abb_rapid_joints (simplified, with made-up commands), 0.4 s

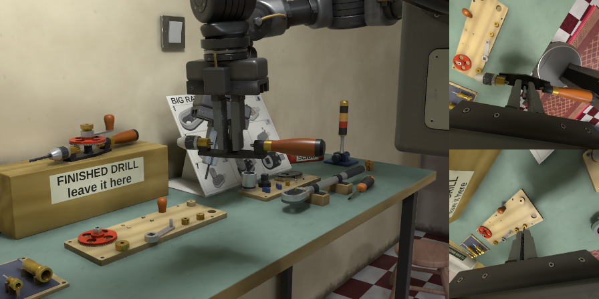R joints 93 16 -101 82 -61 12 4, 594 -47 824, 0 34 -94, -43 -85 -31, 3. L joints 117 16 -112 126 -60 12 -55, 421 95 901, -1 -8 -100, -96 -28 3, 13. Torso joints 634. Camera -28 627 1033, 64 -74 -20, -76 -65 0
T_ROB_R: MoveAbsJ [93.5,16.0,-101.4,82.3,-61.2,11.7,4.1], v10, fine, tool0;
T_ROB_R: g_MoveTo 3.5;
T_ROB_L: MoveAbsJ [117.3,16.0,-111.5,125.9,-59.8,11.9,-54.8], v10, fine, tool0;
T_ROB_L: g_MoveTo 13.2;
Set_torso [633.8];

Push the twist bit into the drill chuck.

T_ROB_R: MoveAbsJ [80.3,38.6,-88.6,106.1,-41.9,12.8,1.2], v300, fine, tool0;
T_ROB_R: g_MoveTo 0.0;
T_ROB_L: MoveAbsJ [118.6,15.4,-113.1,126.2,-57.9,11.4,-99.2], v20, fine, tool0;
T_ROB_L: g_MoveTo 6.2;
